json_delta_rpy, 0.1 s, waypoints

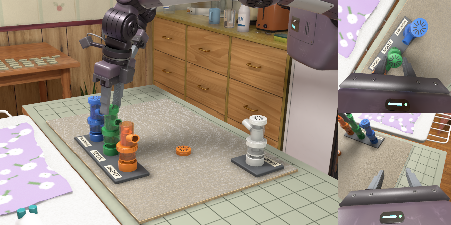R 649 -231 1025, 45 55 -70, 78 -63 0, 58. L 684 149 1004, 14 -10 -98, -60 -80 0, 40. Base. Camera 689 1191 1371, -14 -93 -35, -99 14 1

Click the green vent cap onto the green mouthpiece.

{"right": {"position": {"x": 0.2, "y": -0.4, "z": -0.4}, "rotation": {"roll": 0.3, "pitch": 0.0, "yaw": 0.0}}, "left": {"position": {"x": 0.0, "y": 0.0, "z": -4.0}, "rotation": {"roll": 0.0, "pitch": 0.7, "yaw": 0.0}, "grip": 0.27}, "base": {"forward": 0.3, "left": -0.8, "turn_left": 0.0}}
